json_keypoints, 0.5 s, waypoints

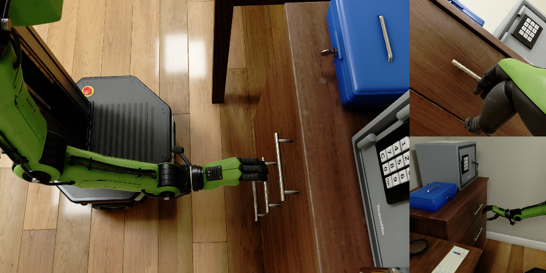R 496 -249 626, 79 3 -61, 61 3 79, 44, tips 15 18 124, 21 76 125, 4 77 126, -12 77 122. Camera 371 -454 1503, 1 33 -95, 100 -4 -1
{"arm": {"points": [401.5, -252.4, 699.2, 477.0, -250.2, 600.6, 515.9, -248.3, 651.2], "thumb": [15.2, 17.6, 124.2], "index": [21.3, 76.0, 125.5], "middle": [4.1, 77.0, 125.7], "ring": [-12.4, 77.2, 121.6]}}

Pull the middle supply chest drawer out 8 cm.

{"arm": {"points": [401.5, -252.5, 574.6, 477.0, -250.0, 476.0, 515.9, -248.0, 526.4], "thumb": [15.1, 17.8, 124.4], "index": [21.3, 76.8, 124.7], "ring": [-12.5, 76.8, 121.7]}}
